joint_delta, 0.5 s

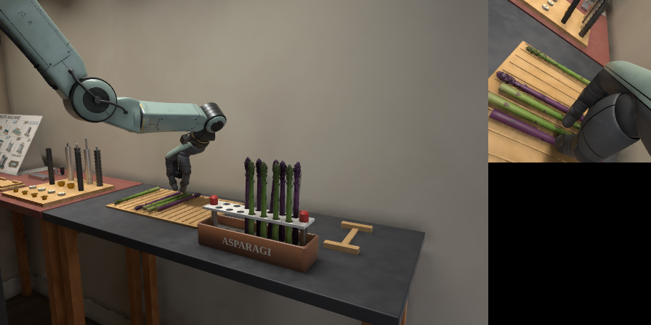R joints 54 28 59 -142 96 79, 483 -343 67, 2 3 -100, 66 75 4, 3, tips 19 40 149, 21 73 151, 8 52 90, -13 49 80. Torso joints 771. Base. Camera -639 -500 354, 98 -5 -18, -5 -100 0

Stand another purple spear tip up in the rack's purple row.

R499518454499476483499t500500499i500500499m500500500r500500500 B500500500
